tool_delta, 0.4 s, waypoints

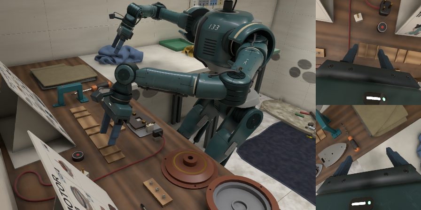R -203 377 1287, -47 87 -13, -26 0 97, 100. L -137 472 657, -29 94 -18, -51 1 86, 60. Base. Camera 558, 2 48 88, 100 -4 0

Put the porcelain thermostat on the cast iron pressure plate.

L567455529523517451500 B500500500
